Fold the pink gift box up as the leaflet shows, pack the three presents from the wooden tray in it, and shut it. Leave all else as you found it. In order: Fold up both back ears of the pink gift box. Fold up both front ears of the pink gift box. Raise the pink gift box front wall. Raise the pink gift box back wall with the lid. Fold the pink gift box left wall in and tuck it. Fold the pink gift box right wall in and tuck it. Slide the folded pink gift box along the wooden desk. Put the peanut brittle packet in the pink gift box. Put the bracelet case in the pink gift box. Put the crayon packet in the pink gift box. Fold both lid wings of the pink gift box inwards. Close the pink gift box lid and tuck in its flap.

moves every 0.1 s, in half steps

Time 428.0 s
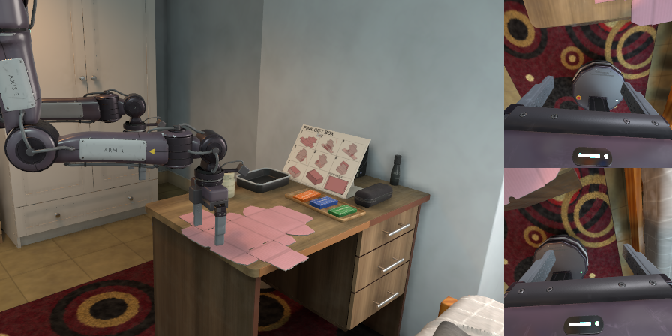C517 R478616492500600500551500414110e393558461 L412609581500600500551500414110e325558554

R498500499500500500460 L498502499500500500460
R488494519504498495460 L505502506504498495460
R474484553508494486460 L517500513508494486460
R462478572511494483460 L521502519512492481460
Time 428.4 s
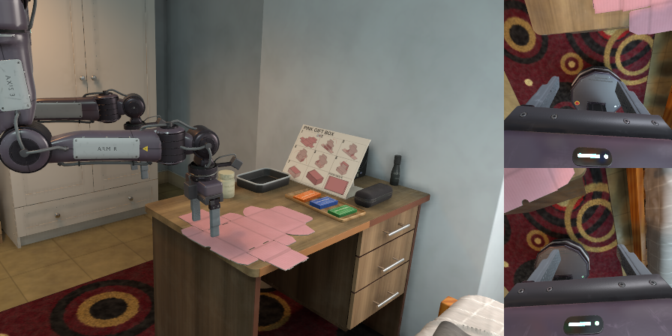C517 R475613499507600504554500416084e389558461 L415609583506600504554500416085e324558555

R459474575512494481460 L521508519512492481460
R471482556508494486473 L515508513508494486473
R489494524 L505504504
hold
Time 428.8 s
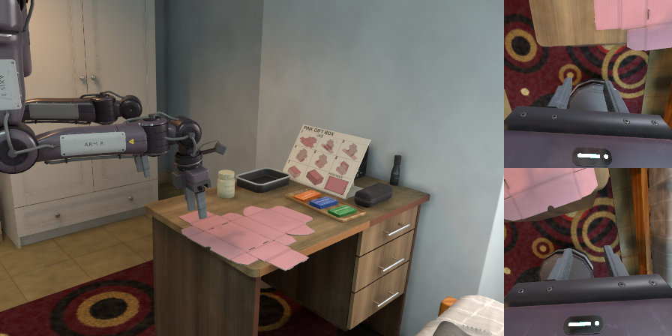C517 R470610509514599509556500417050e383558458 L418610585514599510557500418050e322558558

L501502498
hold
hold
hold
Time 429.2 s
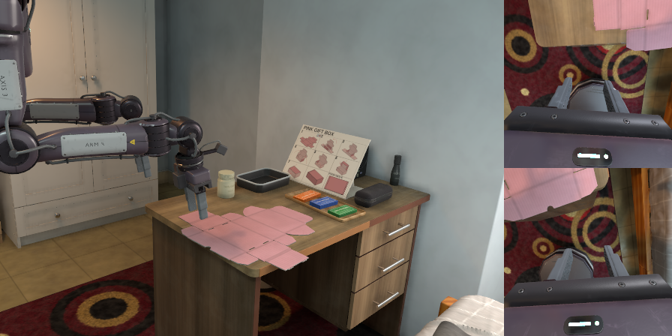C517 R470610509514599510556500417050e383558459 L418610585514599510557500418050e322558558

hold
R498502499 L498502499
R498504499 L498504499
hold
R497502497
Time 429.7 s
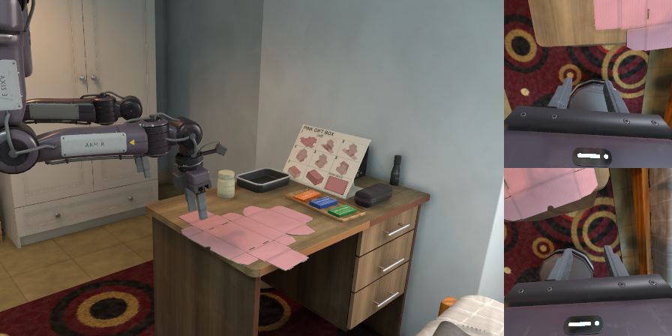C517 R470610509514599510556500417050e383558459 L418610585514599510557500418050e322558558

hold
R498500499
B501499500
B506496503
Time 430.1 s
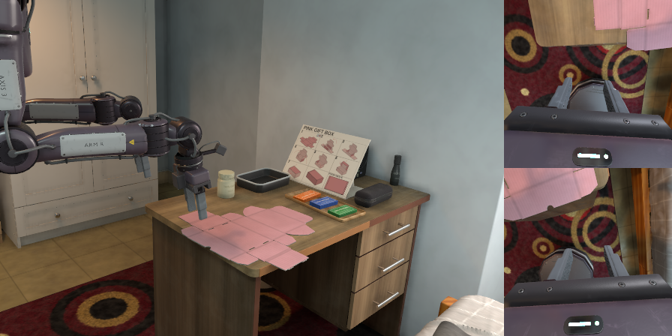C517 R470610508514599510556500417050e383558459 L418610585514599510557500418050e322558558

B515489509
B525482515
L507504498 B534475520
B541470523
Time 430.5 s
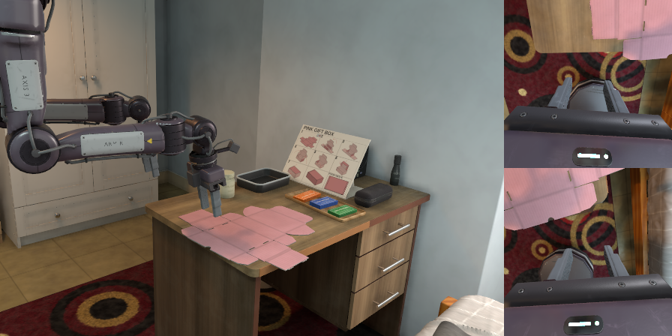C517 R481610513514599510560500420050e397558460 L426610587514598510560500420050e332558556

B545467526
B548465528
B549465529
B548466528
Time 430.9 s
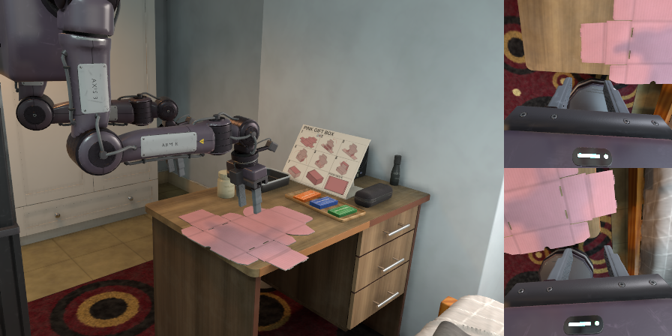C517 R503610521513599511566500424050e426558463 L443610591513599511566500425050e353558553

B544469525
B538473522
B530478518
R492498498501500498500 B521484513
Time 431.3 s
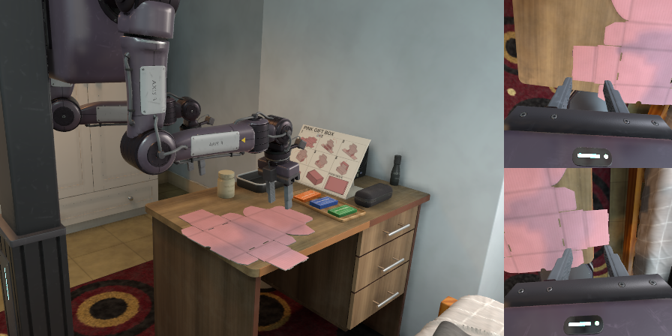C517 R526611533511599512571500430050e449558467 L460611598512599512572500430050e370558552

R492498498 B512491507
hold
hold
hold
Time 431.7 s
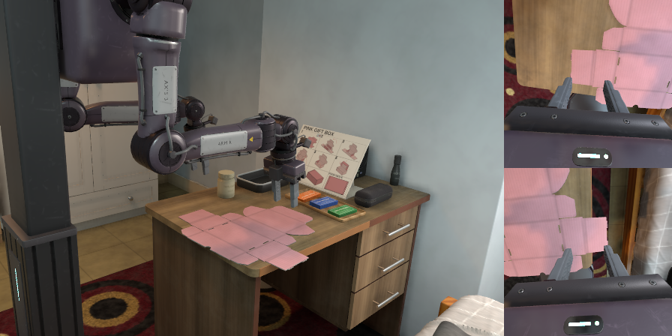C517 R528610534512598513572500431050e453558467 L461610599512599512572500431050e372558552

hold
hold
hold
hold
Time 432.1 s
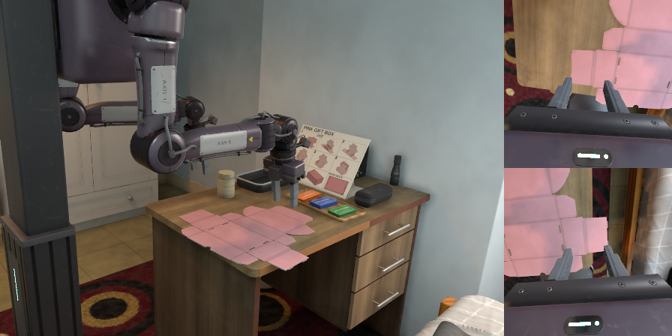C517 R528610535512598512572500431050e453558468 L461610599512599512572500431050e373558553

hold
hold
hold
R500506500 L500506500
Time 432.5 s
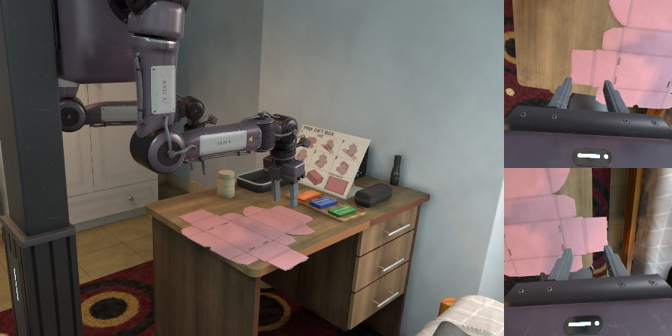C517 R528610535512598513572500431050e453558468 L461610599512599512572500431050e373558553

R500518500e503516504 L500518500e504516502
R498532499e504534502 L498532499e504534502
R498544499e502542501 L498546499e502542501
R499552497e504540502 L498552499e504542500
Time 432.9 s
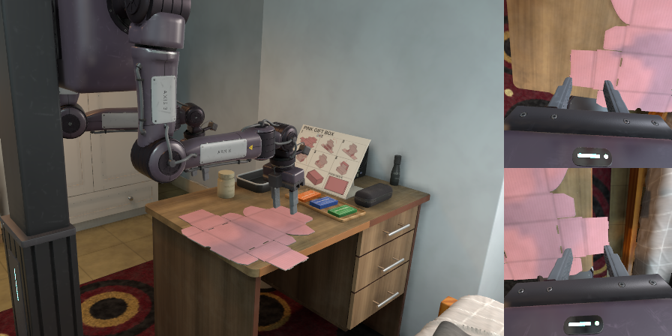C517 R528617535512598512572500431050e453564468 L461617599512599512572500431050e373564553

R498548499e503540504 L498548499e504540500
R498542499e503540504 L499542497e502540501
R497532501e503540504 L498532499e504540502
R498518499e503532504 L497518501e504532502
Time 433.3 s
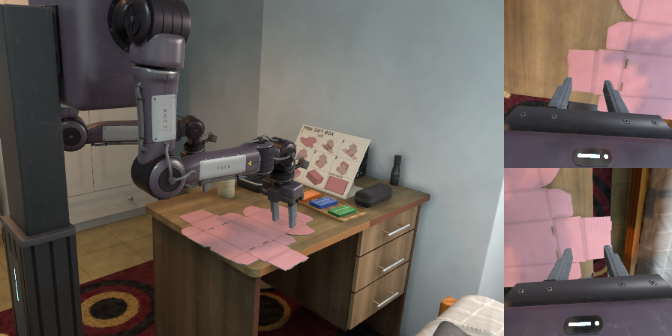C517 R528626535512598513572500431050e453573468 L461626599512599512572500431050e373573552

hold
R498502499
hold
hold
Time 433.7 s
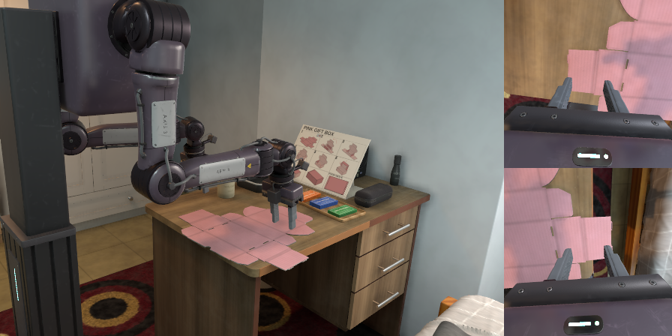C517 R528627535512598513572500431050e453575468 L461627599512599512572500431050e373575552

R512514511507500492500 L511516513507500492500
R528528524514500487500 L524530527514500487500
R541542534518500484500 L534540539518500484500
R546548541516500484500 L540548547518500483500
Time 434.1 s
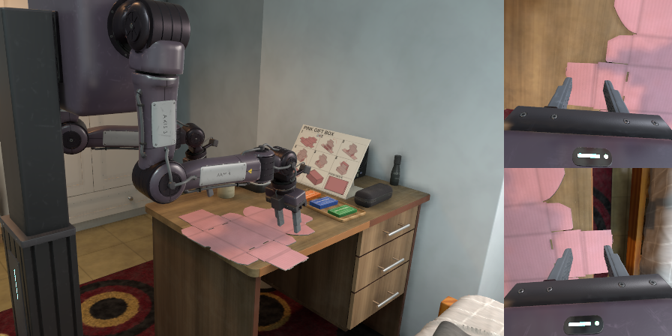C517 R534632539520596521572500431050e454575470 L466632604519596521572500431050e373575556

R548552542516500484500 L544552549516500484500
R547554539516500484500 L541554545516502484500
R533564527513500489500 L528562531513502489500
R517568514 L514568517506500494500
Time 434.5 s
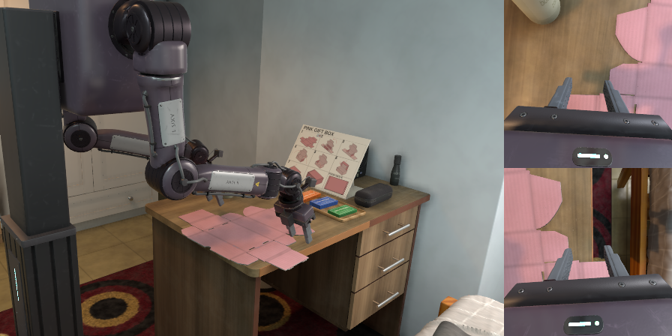C517 R543645548529591530572500431050e459574474 L474645614529591531572501431050e378574561

R506552506502500496500 L507550504502500496500
R502528501 L503528499
R498512499 L498512499
hold
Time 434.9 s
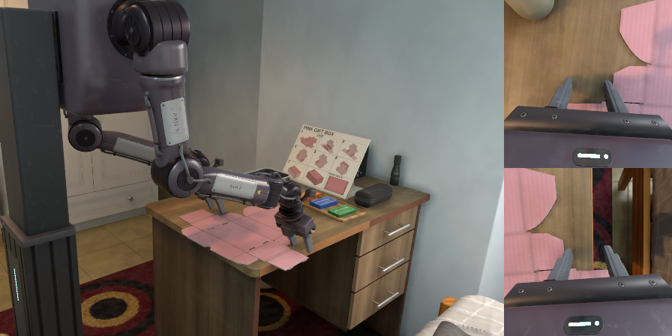C517 R544651549531590532572500431050e462574476 L476651615531590532572500430050e381574561

hold
R491506509 L505506491
R484500516 L510502485
R484492516500500500500 L512494486
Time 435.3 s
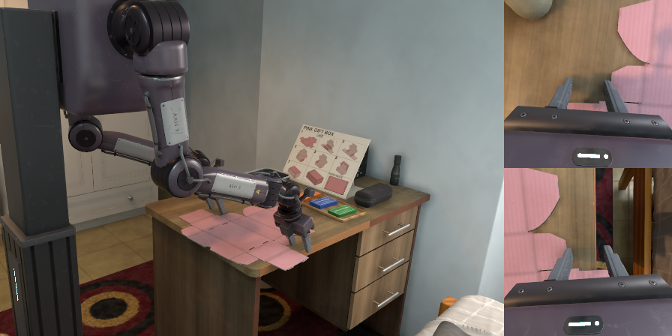C517 R543651550530590531572500431049e461574477 L476651614530590532572500431049e381574561

R493484510 L507484490
R489478508 L508478489
R486478508 L508478486
R485480510 L510478485
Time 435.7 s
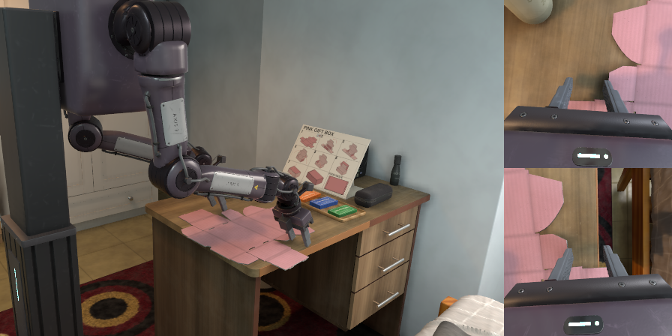C517 R543646551531590531572499430048e460574476 L477647613530590532572501431049e381574561

R486486508 L508484489
R498500499 L498498499
R507514490 L488512509
R508528489 L488528509
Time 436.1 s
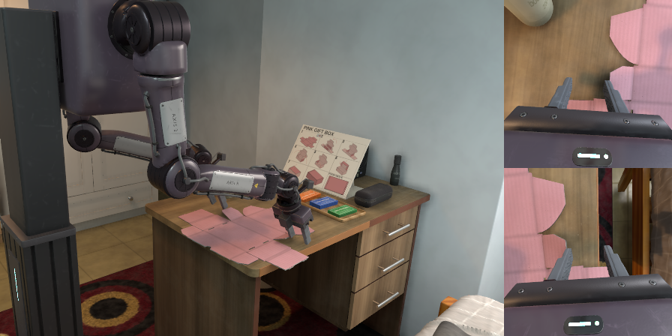C517 R543646551531590531572499431050e460574476 L477646613530590532572500431050e380574561

R504536493 L494536503
R497526501 L500524496
R493506505 L505506491
R492488507 L505490491
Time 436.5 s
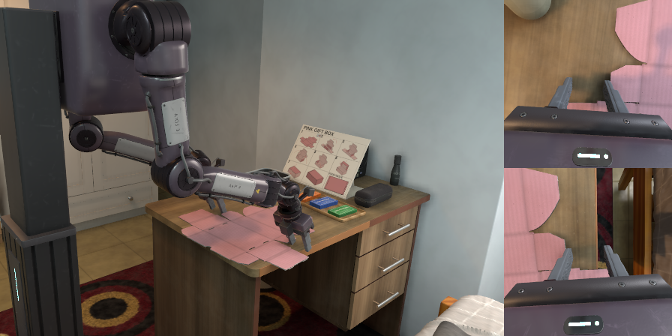C517 R543650550531590531572500431049e461574476 L477651614530590532572500431050e381574561

R488478509 L508478489
R483474514 L513474484
R480474516 L517474482
R475476521 L521474477
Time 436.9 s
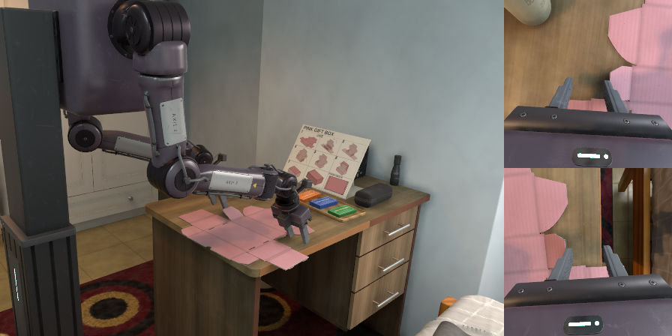C517 R541644552531590531572499430049e459574476 L478645612530590532573501431049e381574561

R471480525 L527478471
R469486528 L532484467
R466494529 L533494465
R469498528 L532496470
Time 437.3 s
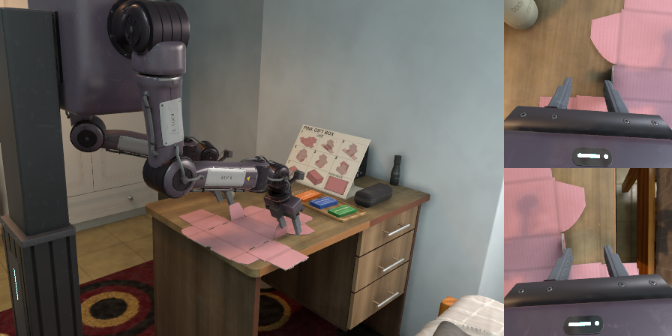C517 R535640558530590531572500431050e457574476 L484641606530590532572500431050e384574561

R470502527 L528500470
R471508523 L524508472
R474512522 L522514476
R478518520 L520518479
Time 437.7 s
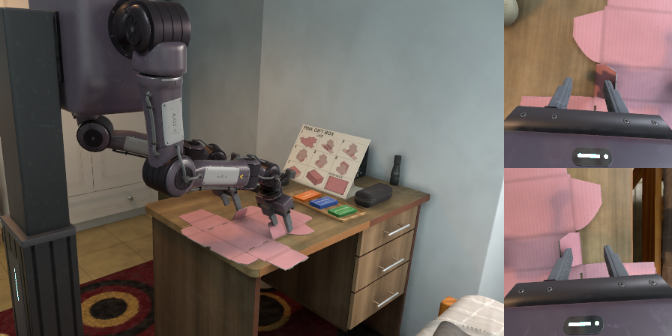C517 R529642563531590531572500431050e457574477 L490642600530590532572500431050e389573560

R482522517 L517522482
R484524512 L512524486
R489524508 L507524490
R493522505 L504520493
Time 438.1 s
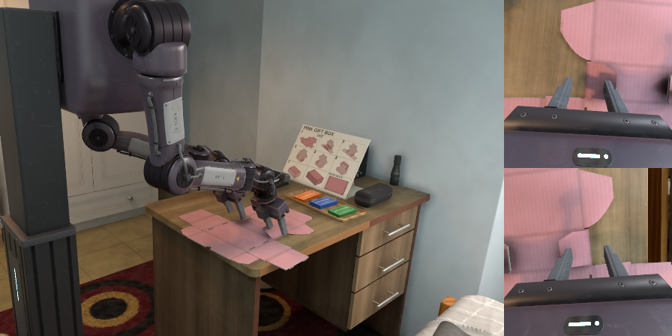C517 R526647567531590531572500431050e457574480 L494647597530590532572500431050e393573560

R495518502 L502518496
R497510501 L501512498
hold
R498502499
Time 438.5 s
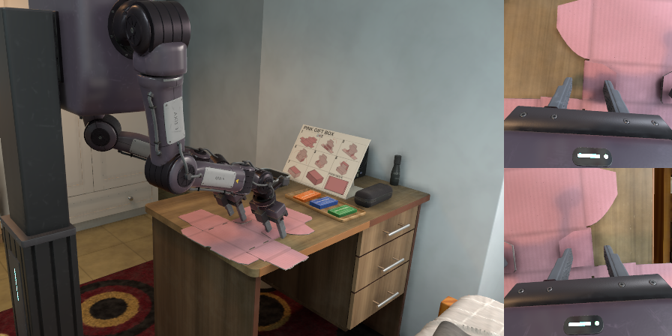C517 R526649567530590531572500431050e457574480 L494649597530590531572500430050e394572559

hold
hold
R503484495 L493486505
R511466488 L485466510
R522456473 L472456519
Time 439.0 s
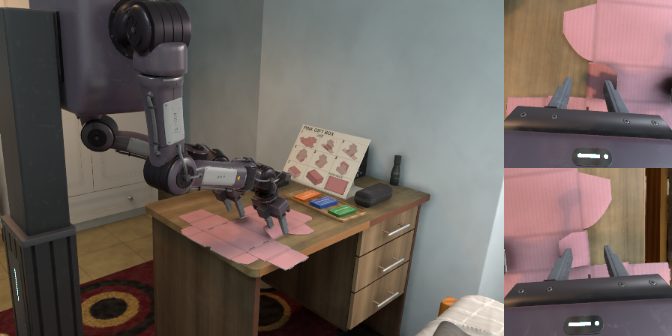C517 R528644565530590531572500431050e457574479 L492644599530590531572500430050e392573560

R523458458499500502500 L456458522
R509476432492500507500 L430478507493500508500
R492498407485500515500 L406498488485500515500
R478512395482500517500 L398510474482498517500
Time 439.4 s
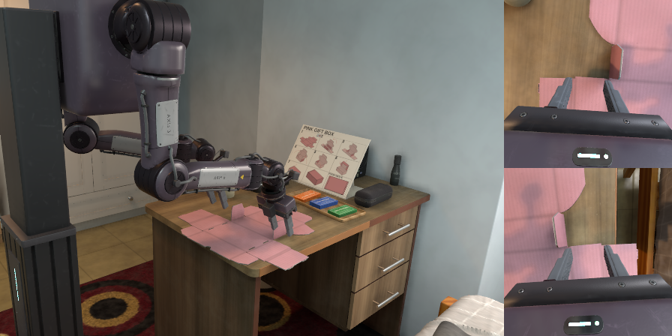C517 R529640548523594524572500431050e454575472 L475640599524594525572500431050e379575558

R470516397482500517500 L398516465482498517500
R462522402482500516500 L403522456483500518500
R458526406485500515500 L408528455485500515500
R459538416491500509500 L419540456491500509500
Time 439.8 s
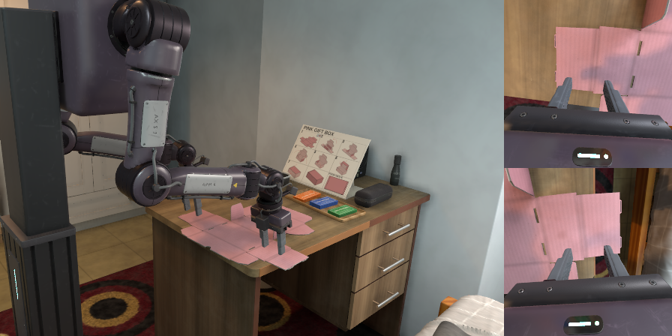C517 R520644527513598513572500431050e446574463 L454645590513598513572500431050e367574549

R464548433 L432548461
R478540461 L459538475
R492524486 L486524492
Le500500509
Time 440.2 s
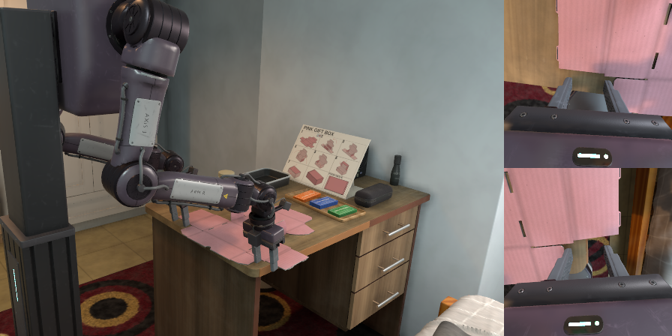C517 R516651520512598512572500431050e441573459 L447652585512598513572500431050e361573545

R502504501 L502504501
hold
hold
hold
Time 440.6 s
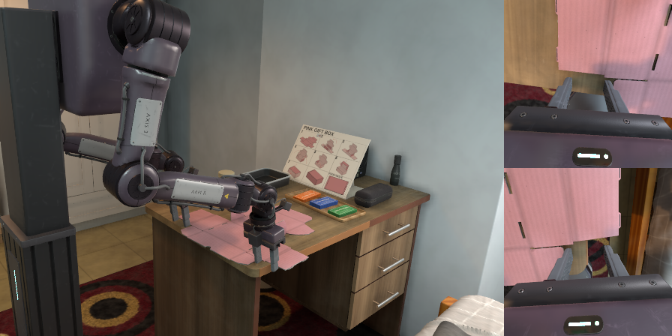C517 R516651520512598512572500431050e441573459 L447652585512598513572500431050e360573546

hold
R492502507 L505502491
R484500512 L510502485
R488492509 L507494488
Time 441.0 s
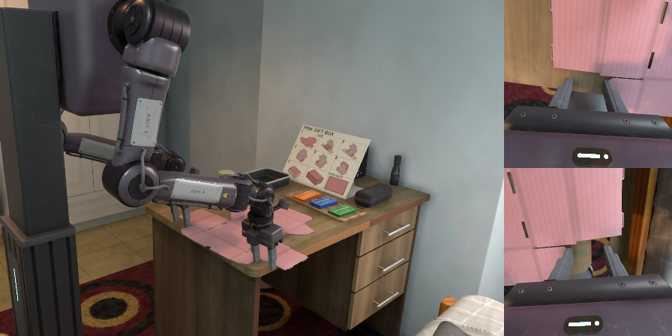C517 R515651521513598512572499431048e441573459 L448652584512598513572500431049e361573546

R492486507 L505484491
R489482508 L507480490
R486482508501498503500 L508480489
R486482508 L511480488
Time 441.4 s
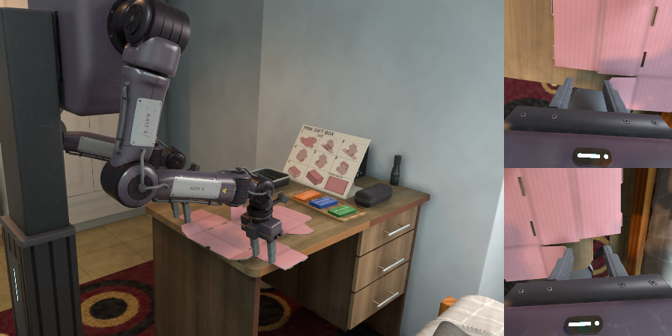C517 R515646522513598512572499431048e441573458 L449647583511598513572501431048e360573547

R488486509 L510484490
R498500499 L498496499
R508514489 L488512509
R510528490 L488528509
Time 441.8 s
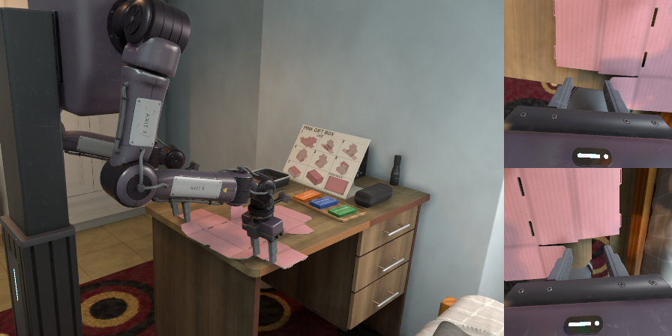C517 R515647521512599512573500431050e440573458 L448647584512598513572500431050e359572546

R503536495 L495536504
R496526500 L501526498
R493508505 L506506494
R492490507 L507490492
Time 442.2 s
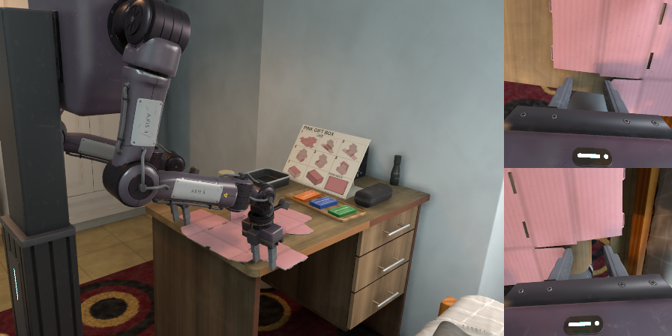C517 R515651521512599512572500431049e441573459 L448651584512598513572500431049e361573546

R489478508 L507478490
R484474512 L512472486
R481474515 L515474481
R476476519 L521476477
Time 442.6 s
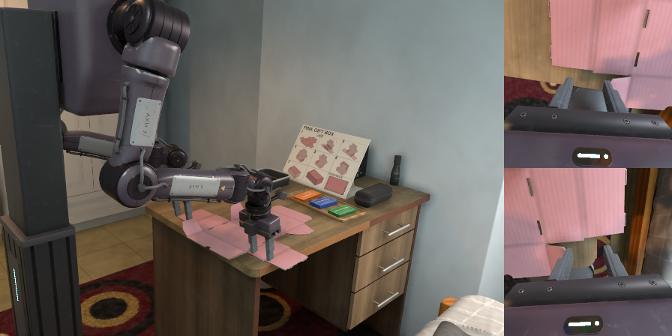C517 R513644523512599512572499431049e441573457 L450645582512598513573501431048e360573547

R473480524 L526478473
R469486528 L530484471
R466492529 L532492467
R470496527 L531496472
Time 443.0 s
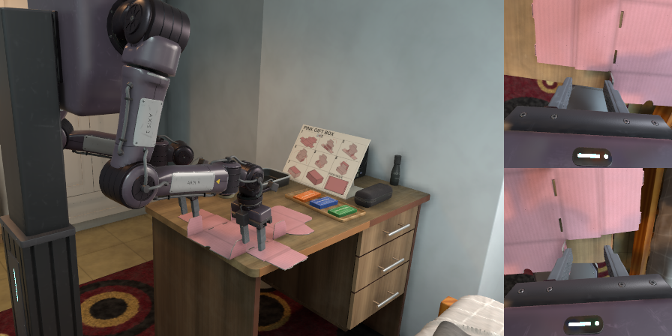C517 R507641529512599512573500431050e441573455 L457641576512598513572500431050e363573551

R471502525 L527502471
R471508525 L524508472
R472514521 L522514476
R479520518 L520520479
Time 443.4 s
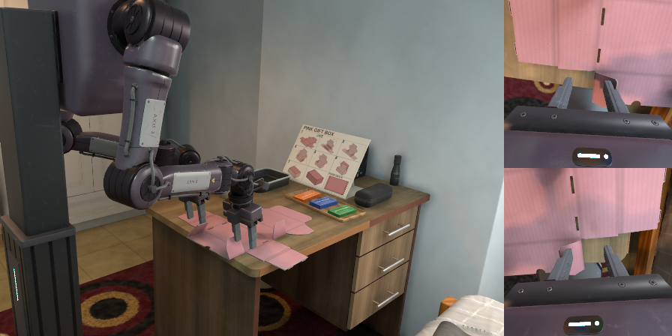C517 R501643534512599512573500431050e444573454 L462643570512598513572500431050e368574552

R482522516 L517522482
R484524512 L512524486
R488524509 L509524491
R492522507 L506522494
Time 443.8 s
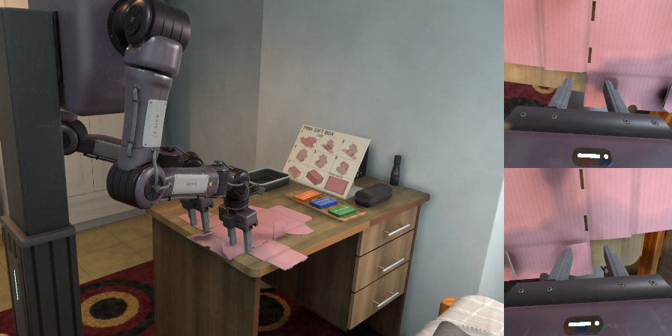C517 R498648537512599512573500431050e445573456 L465648568512598513572500431050e371575552

R496518503 L503518495
R497512501 L499512497
hold
hold
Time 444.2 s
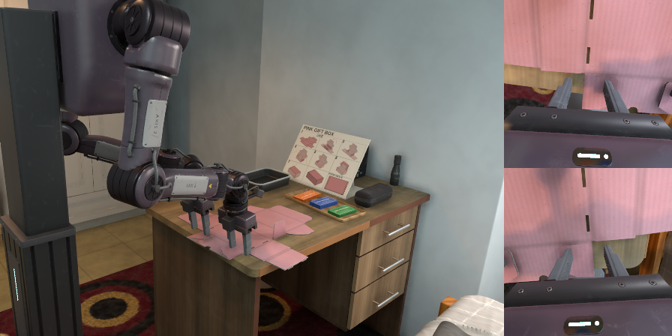C517 R498650537512599512573500431050e445573457 L466650568512598513572500431050e372575551

R503484495 L494486503
R508464489 L488466509
R520448479 L475448521
R526442473501500498534 L474442527
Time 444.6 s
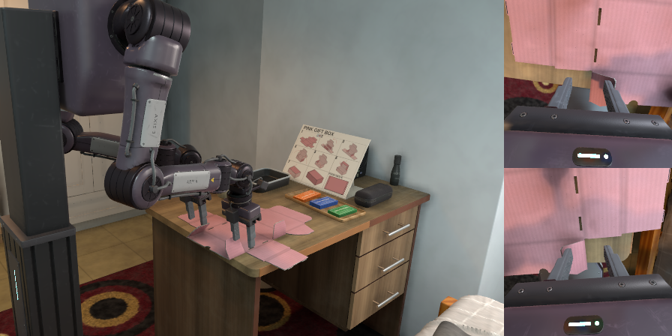C517 R500642535512599512573500431050e444573455 L463643570512598513572500431050e368574552

R503454481507500492500 L519460515504498497500
R477472497511496488500 L572482498507498495540
R473486504507484490500 L594494490508500493500
R483494502499468490500 L595504488509500491500
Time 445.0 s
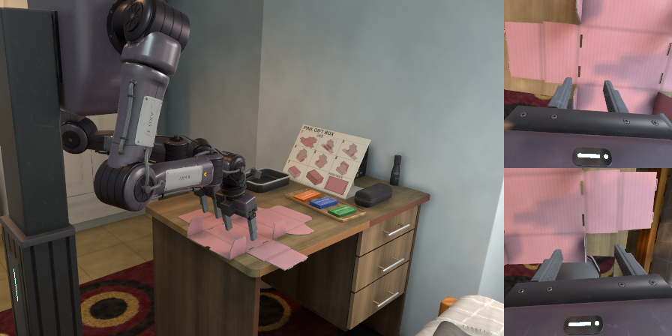C517 R498634533518597519578498438084e442571447 L477637571516597518573500431050e377575557

R491500500491442488500 L576532489509500491500
R496500500485420485500 L554558493507500490500
R498500499484412482500 L527558496507500490500
R497502501484412482500 L505546498507500492500
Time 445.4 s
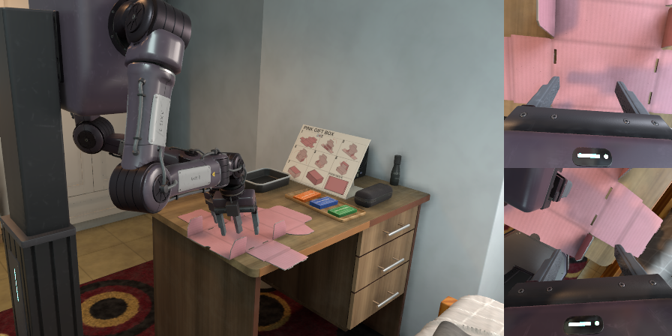C517 R498634533518596519598483494084e450570441 L487647569522595524573501431090e389574556

R497502501484412484500 L497534501506500494500
R497502501482410483500 L497524501
R499502502484410482500 L498516499
R500506500484418487500 L498516499
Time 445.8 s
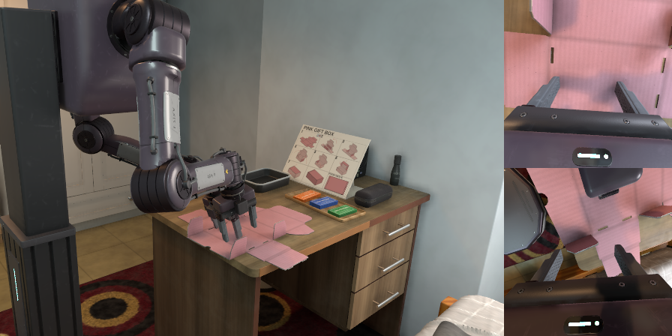C517 R497634533518597519576474560084e461569438 L487651570524594526573500432090e389574556

R499528502481450501500 L497524501
R501552507478484515500 L497530501
R498564508476500523500
R500564504476502523500
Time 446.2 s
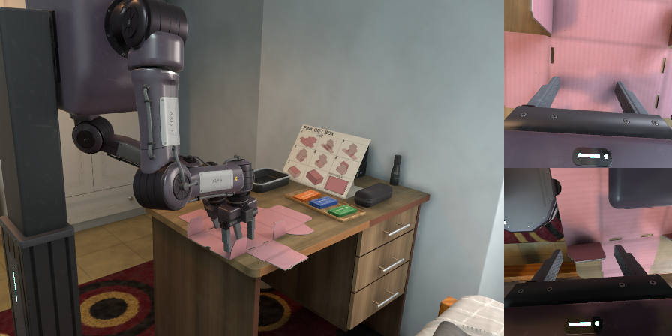C517 R497645534504600504568494573084e460573452 L487651570524593526573500432090e390574556

R501540503485500515500
hold
R501502498
hold
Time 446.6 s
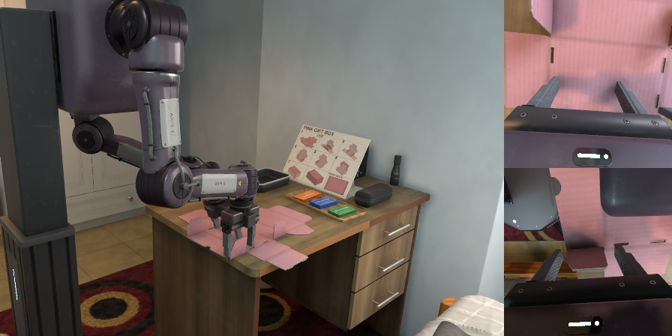C517 R497648534500600500568500573084e459574458 L487651570524594526573500432090e390574556

hold
hold
R503504504
R504504505
hold
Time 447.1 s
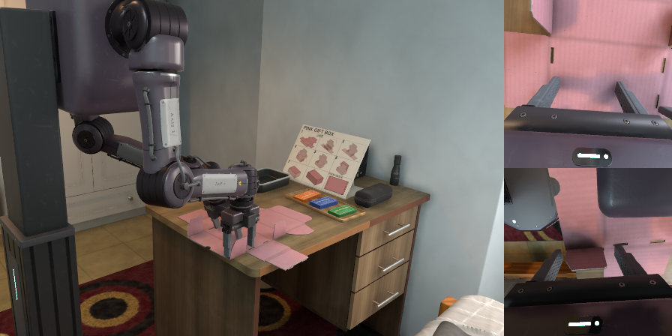C517 R497648534501600500568500573084e460574458 L487651570524594526573500432090e390574556

hold
R502504501
hold
R505504503
R511502508
R516500513
